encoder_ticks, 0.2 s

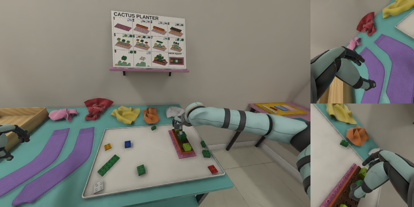R joints 85 80 -71 114 82 -74 85, 568 -257 102, 0 1 -100, 100 -1 0, 37, tips 13 6 97, 13 74 101, 5 37 62. L joints 137 98 -122 119 -120 64 -141, 522 335 186, 0 0 -100, -100 -8 0, 53, tips 13 -6 104, 18 -72 106, 3 -72 105. Torso joints 165. Base. Head -15 18. Camera 208 -24 503, 83 -24 -51, -25 -97 6
3015,2955,1240,3342,2978,1204,3013,37,13,6,97,13,74,101,5,37,62,3612,3165,659,3405,685,2775,449,53,13,-6,104,18,-72,106,3,-72,105,165,0,0,2048,1881,2250

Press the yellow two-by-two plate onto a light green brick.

3052,2853,1230,3317,2977,1157,3054,31,13,9,91,13,69,92,5,37,62,3612,3165,659,3405,686,2775,449,53,13,-7,105,18,-72,106,3,-72,105,166,0,0,2048,1881,2251
